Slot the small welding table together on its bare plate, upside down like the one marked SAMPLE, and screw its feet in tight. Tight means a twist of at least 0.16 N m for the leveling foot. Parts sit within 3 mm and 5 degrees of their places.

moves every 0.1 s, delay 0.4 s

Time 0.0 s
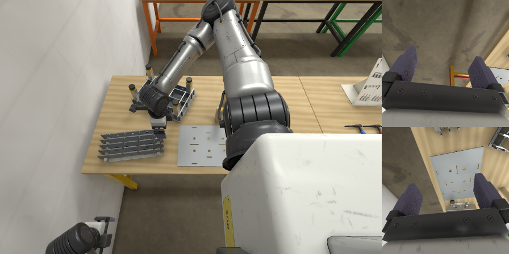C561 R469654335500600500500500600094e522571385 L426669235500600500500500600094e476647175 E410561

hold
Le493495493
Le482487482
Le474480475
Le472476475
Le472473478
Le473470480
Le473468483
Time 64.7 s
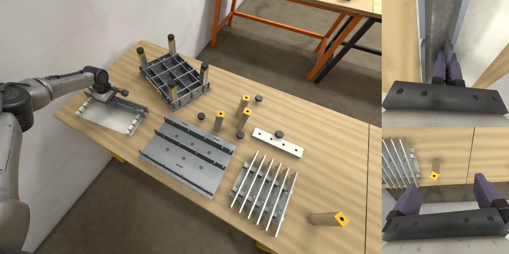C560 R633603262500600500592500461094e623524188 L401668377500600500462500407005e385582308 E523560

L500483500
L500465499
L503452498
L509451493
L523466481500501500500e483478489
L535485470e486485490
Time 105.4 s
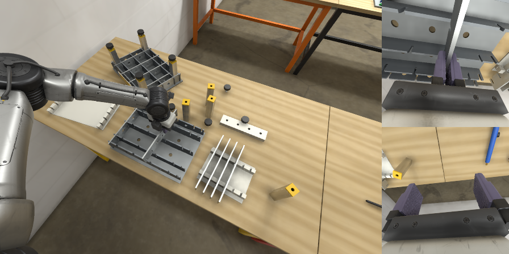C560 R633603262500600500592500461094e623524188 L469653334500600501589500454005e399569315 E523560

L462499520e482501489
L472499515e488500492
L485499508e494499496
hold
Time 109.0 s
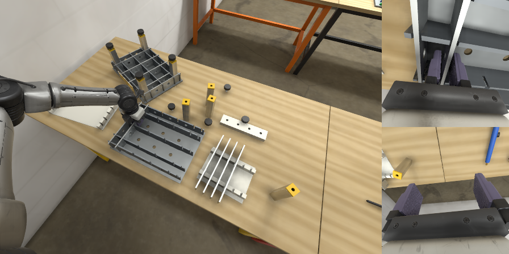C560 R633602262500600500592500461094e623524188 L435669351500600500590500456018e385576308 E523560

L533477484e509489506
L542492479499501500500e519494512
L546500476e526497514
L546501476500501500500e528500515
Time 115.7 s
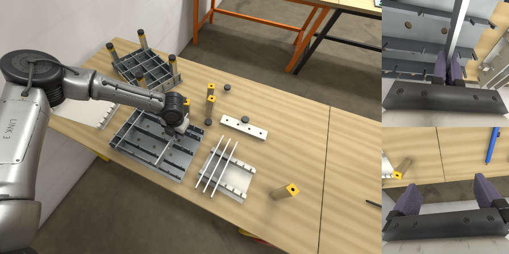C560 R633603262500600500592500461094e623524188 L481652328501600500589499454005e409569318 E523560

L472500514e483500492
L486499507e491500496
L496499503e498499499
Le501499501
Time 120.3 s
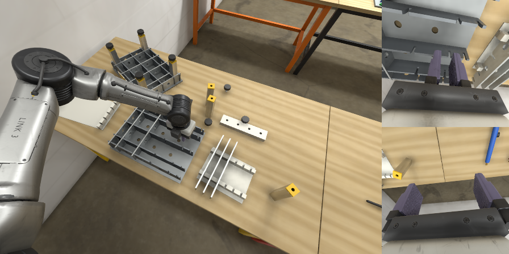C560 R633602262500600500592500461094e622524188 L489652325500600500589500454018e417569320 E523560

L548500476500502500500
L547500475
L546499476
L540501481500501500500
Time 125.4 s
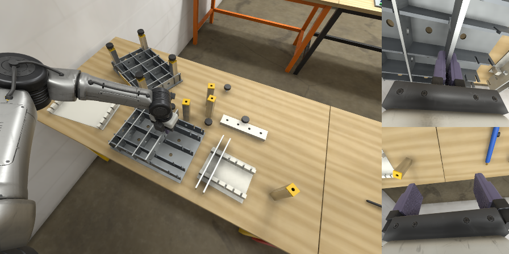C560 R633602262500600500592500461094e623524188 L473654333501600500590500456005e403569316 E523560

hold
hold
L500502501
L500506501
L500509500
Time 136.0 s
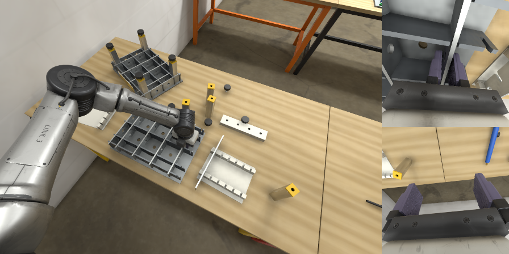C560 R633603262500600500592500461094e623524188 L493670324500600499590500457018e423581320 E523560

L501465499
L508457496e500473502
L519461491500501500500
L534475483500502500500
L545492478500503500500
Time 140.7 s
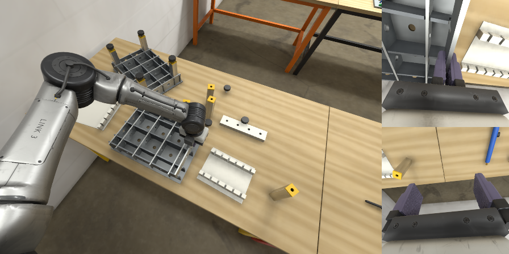C560 R633604262500600500592500461094e623524188 L501655319501600501590500456005e428573321 E523560

L500503500499500501500
L500507500498500501500
L500509500
L500510501
L500512501
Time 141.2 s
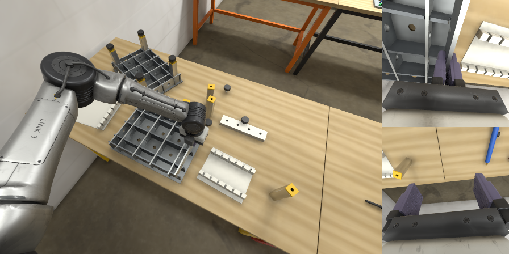C560 R633603262500600500592500461094e623524188 L501655319500600501590500456005e428573321 E523560

L500514500
L500514500
L500513500
L500512500
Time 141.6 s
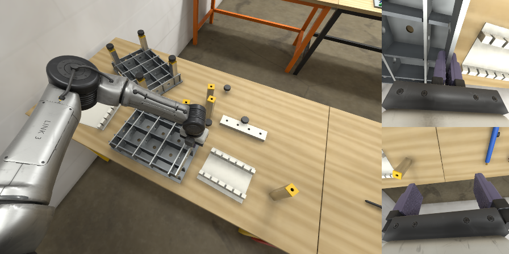C560 R633603262500600500592500461094e623524188 L501659320500600499590500456005e429575321 E523560

L500512500
L500511500
L500508500
L500504500
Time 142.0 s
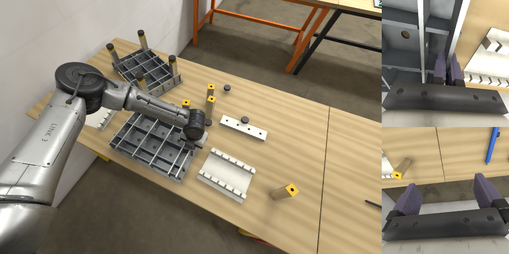C560 R633603262500600500592500461094e623524188 L501666320500600499590500456005e430580321 E523560

hold
hold
L500503500500500500514
L500503500500500500513e501499500
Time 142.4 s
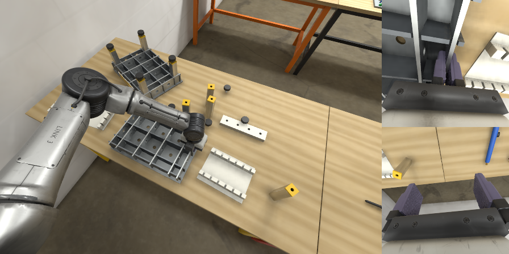C560 R633604262500600500592500461094e623524188 L501671320500600499590500456004e431583320 E523560

Le501499500
hold
hold
hold
hold
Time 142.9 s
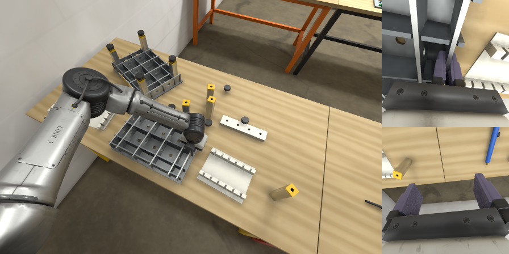C560 R633604262500600500592500461094e623524188 L501671319500600499590500456005e431583320 E523560

hold
L500483500
L500466500500500500534
L501455503e491472502
Re500501500 L503454507e495471502
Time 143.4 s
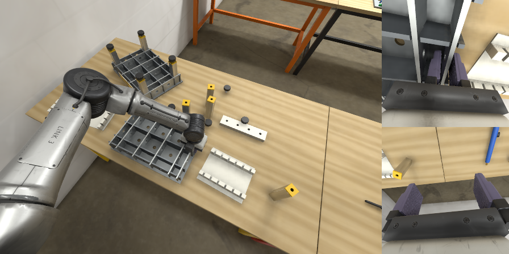C560 R633604262500600500592500461094e623524188 L501672320500600499590500456018e431583320 E523560

L510462521e503477502
L515475535
L519481543
L521487546
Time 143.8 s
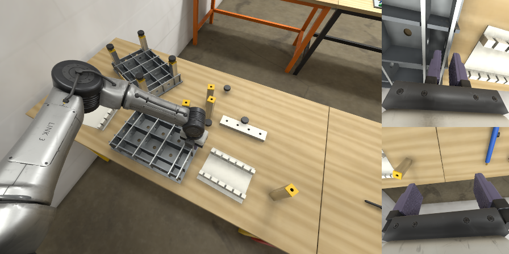C560 R633604262500600500592500461094e623524188 L501660320500600499590500456020e429577321 E523560

L521489546
L521489546501500500500e531503498
L521489546e534501496
L520489545
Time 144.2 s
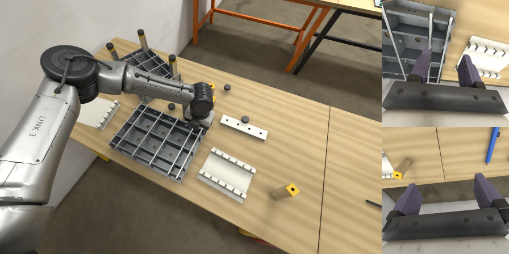C560 R633603262500600500592500461094e623524188 L507646333500600499590500456052e432569321 E523560

L517491538
L512494528
L506497515
L502500505
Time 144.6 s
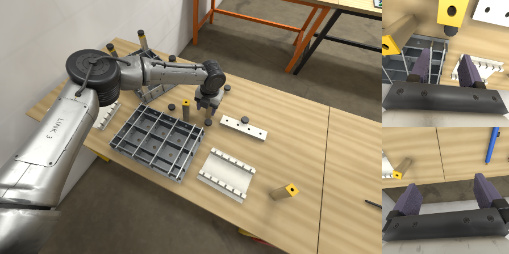C560 R633604262500600500592500461094e623524188 L516641353500600499590500456052e445571321 E523560

hold
L500501500
hold
hold
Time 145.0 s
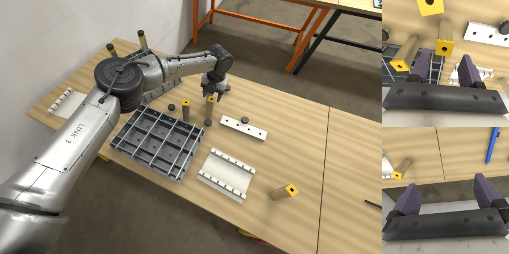C560 R633604262500600500592500461094e623524188 L521638365500600499590500456052e457574318 E523560

L500506502
L499513504500499500500
L500521503
L500526501
L500525500
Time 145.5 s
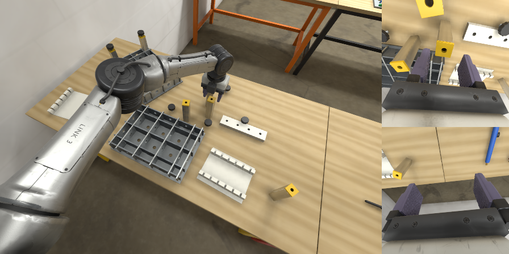C560 R633604262500600500592500461094e623524188 L522638365500600500590500456052e458574318 E523560

L500518500
L500512501
L500509501
L500505500
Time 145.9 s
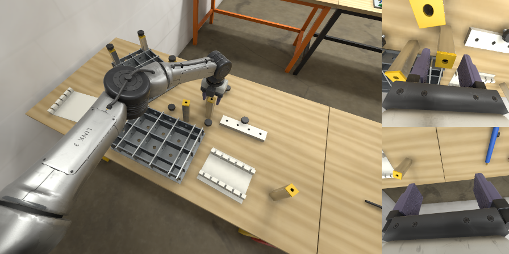C560 R633604262500600500592500461094e623524188 L522647366500600500590500457052e460580317 E523560

hold
L500500500
L500500500500500500460
L500500500500500500460
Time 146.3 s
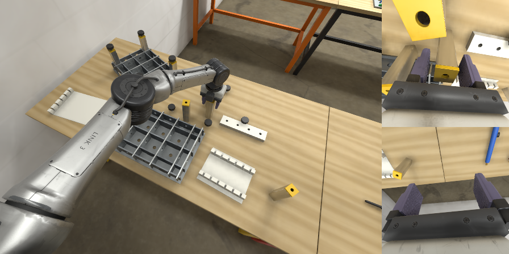C560 R633604262500600500592500461094e623524188 L521653367500600500590500457052e462584316 E523560

L500500500500500500460
hold
L500500500500500500460
L500500500500500500465
hold
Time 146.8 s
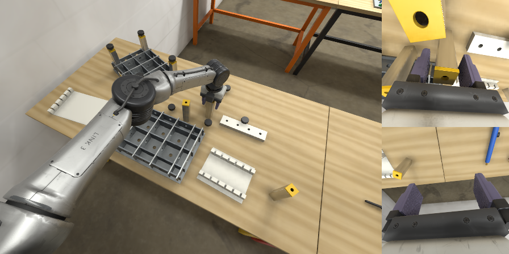C560 R633604262500600500592500461094e623524188 L521653367500600500590500457049e462584315 E523560

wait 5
L498485496e490484505
L495470491
L489463483
L484467472499500499500
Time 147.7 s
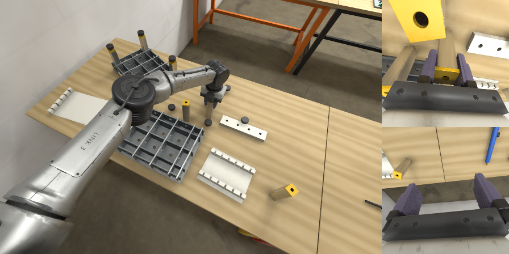C560 R633604262500600500592500461094e623524188 L521653367500600500590500457032e462584315 E523560

L480476462498500499500
L477485458497500499500e458480504
L476492456
L476495456498500500500
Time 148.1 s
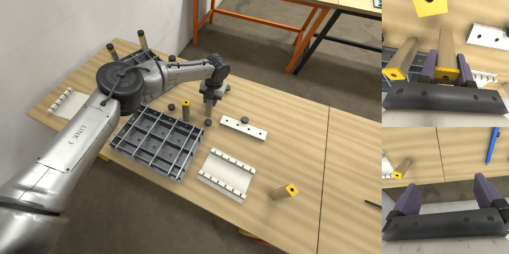C560 R633603262500600500592500461094e623524188 L519644362500600500590500457032e454575319 E523560

L476497455497500500500
L476498455497500499500e468493498
L476498456498500499500e470492497
L476499456498500499500e472494496
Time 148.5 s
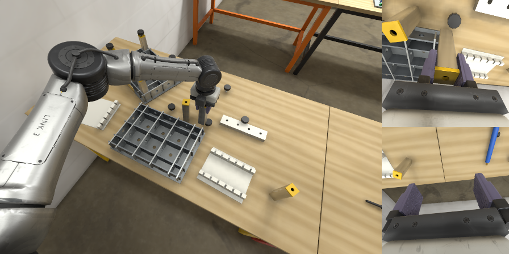C560 R633603262500600500592500461094e623524188 L510636345501600498590498457032e435566321 E523560

L476500455
L476499455498500500500
L476498456497501500500
L476499457
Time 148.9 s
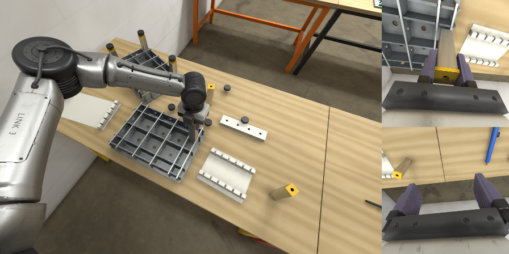C560 R633603262500600500592500461094e623524188 L500636326502600496590496457032e422563321 E523560

L480500463498500499500e484499496
L485500472
L493499486
L498499495
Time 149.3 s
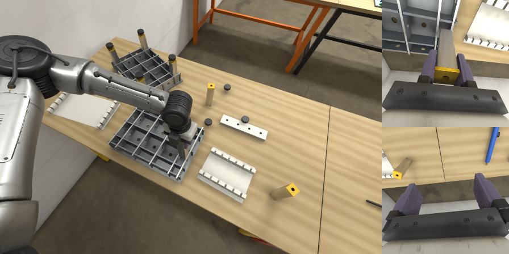C560 R633602262500600500592500461094e623524188 L489635307503600493590494456032e411562319 E523560

hold
L500499500
hold
hold
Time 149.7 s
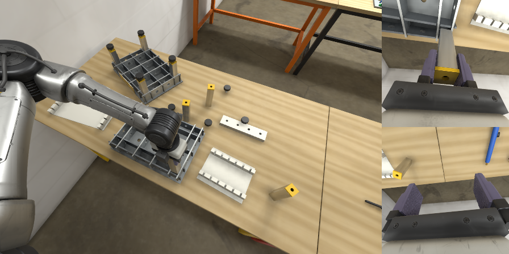C560 R633604262500600500592500461094e623524188 L483636295504600491590493457032e406563317 E523560

L500504500
L500508500
L500507500
L500504500
L499502502
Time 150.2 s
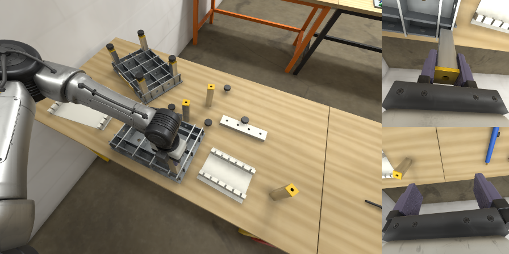C560 R633604262500600500592500461094e623524188 L483636295504600491590493456032e406563317 E523560

L498500504
L498500505
L499500504
L500501502
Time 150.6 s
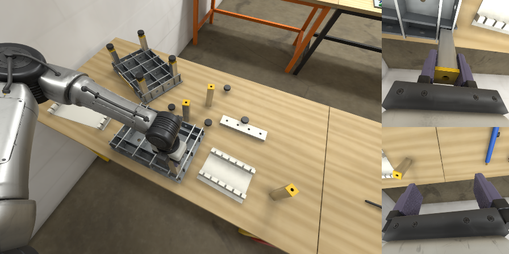C560 R633603262500600500592500461094e623524188 L483639295504600491590493456032e407565318 E523560

L500502499502500501500
L501503497504500502500
L501504496504500502500
hold
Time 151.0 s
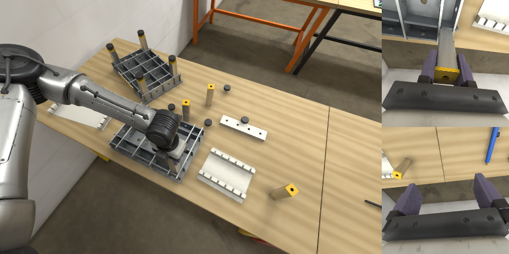C560 R633603262500600500592500461094e623524188 L482639296504599490590492457032e405565317 E523560

hold
hold
L501503498502500501500
L502507496504500501500
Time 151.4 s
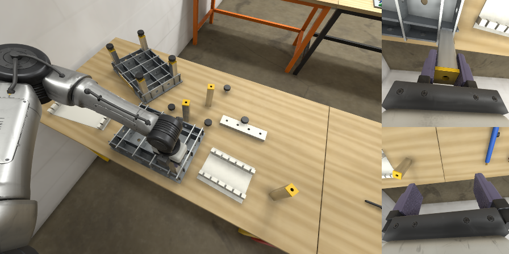C560 R633603262500600500592500461094e623524188 L483641295502600495590496456032e408566318 E523560

L501512496504500501500
L501515497503500501500
L500517499
L500516500e506506501
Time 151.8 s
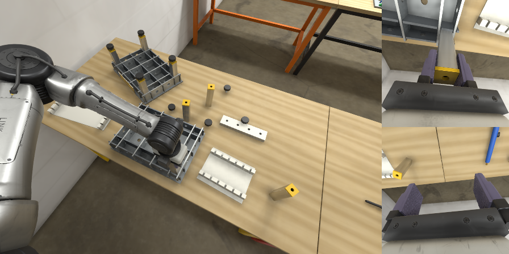C560 R633604262500600500592500461094e623524188 L483642295501600497590497456032e409566318 E523560

Re500500500 L500512500e504505501
L500508500
hold
L500501500
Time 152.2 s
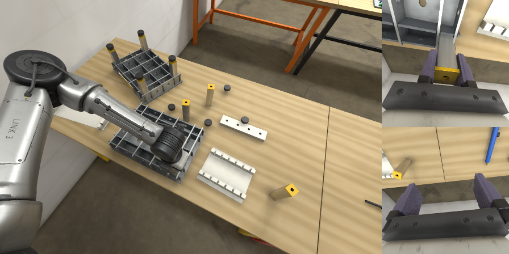C560 R633603262500600500592500461094e623524188 L483649294500600500590500456032e412570319 E523560

hold
hold
L500502500500500500520
hold
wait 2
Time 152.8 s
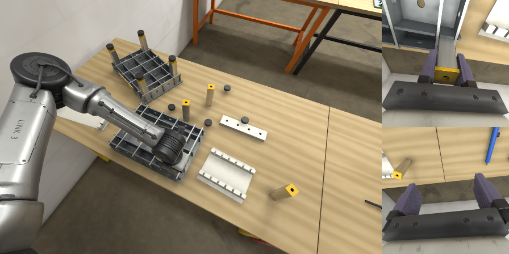C560 R633604262500600500592500461094e623524188 L483652294500600500590500456032e414572319 E523560

hold
hold
hold
hold
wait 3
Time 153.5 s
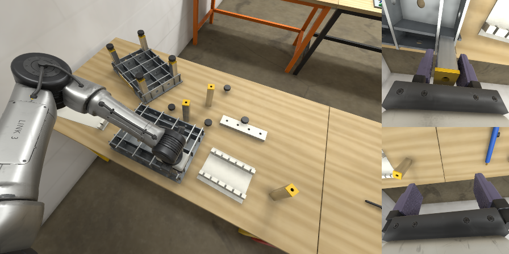C560 R633604262500600500592500461094e623524188 L483652294500600500590500456046e414572319 E523560

hold
L500482500
L500466500
L499464501
L500471500
L500483499e498486499
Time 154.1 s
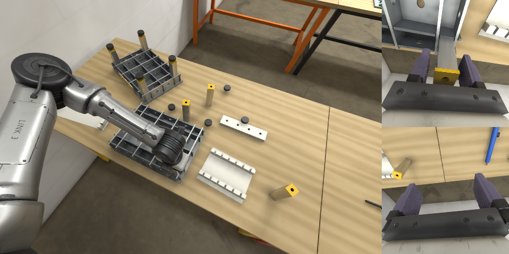C560 R633603262500600500592500461094e623524188 L483652293500600500590500456052e414572319 E523560

hold
hold
hold
B500501499
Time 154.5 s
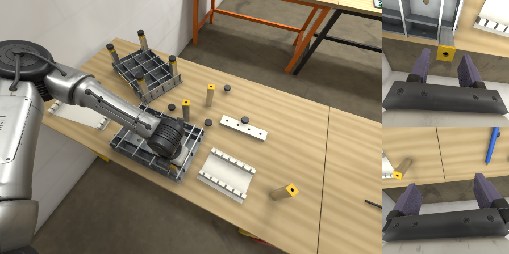C560 R633604262500600500592500461094e623524188 L483638294500600500590500456052e411564319 E523560

B500503490
B501508473
B501513455
B500516443
B499517439
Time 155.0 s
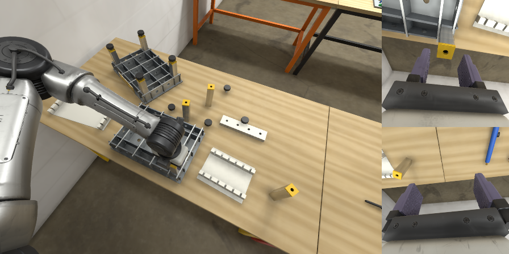C560 R633604262500600500592500461094e623524188 L483637293500600500590500456052e411562319 E523560

B499516444
B499512456
B499507473
hold
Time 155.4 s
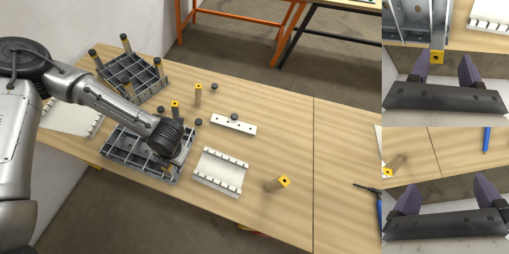C560 R633604262500600500592500461094e623524188 L483637293500600500590500456052e411562318 E523560

hold
hold
hold
hold
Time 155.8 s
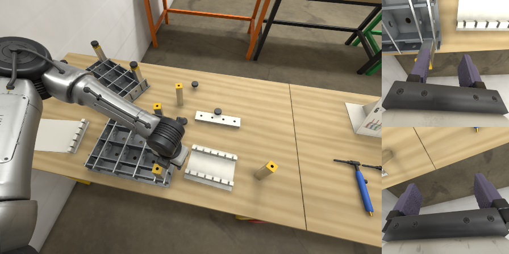C560 R633604262500600500592500461094e623524188 L483637293500600500590500456052e411562319 E523560

L509500500500506500500
L519500500500512500500
L527500499500516500500
L529501499500518500500
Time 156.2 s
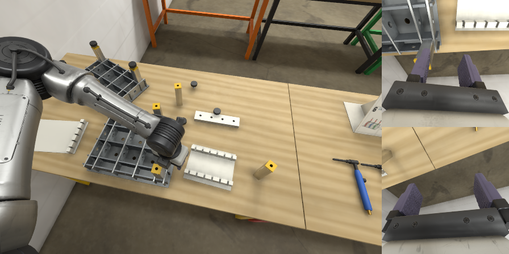C560 R633604262500600500592500461094e623524188 L483637293500600500590500456052e411562319 E523560

L529501499500519500500
L529500499500519500500
L529500499500519500500
L529500499500519500500e530498500
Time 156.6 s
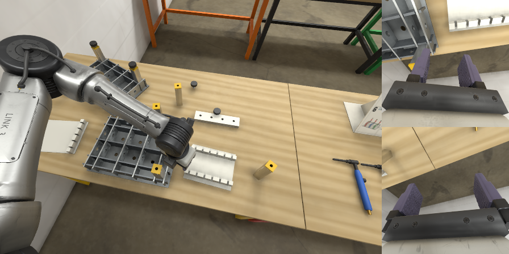C560 R633604262500600500592500461094e623524188 L490637293500600500582500443052e418562320 E523560

L529500499500519499500e529497499
L530500499500519499500
L530501499500519500500
L529501499500519500500
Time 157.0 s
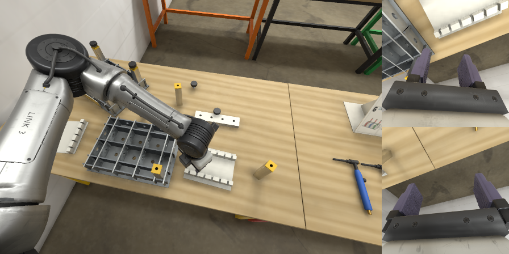C560 R633604262500600500592500461094e623524188 L503637293499600500563500422052e432563321 E523560

L529500499500519500500
L529500500500519500500
L530500499500519499500
L530501499500518499500
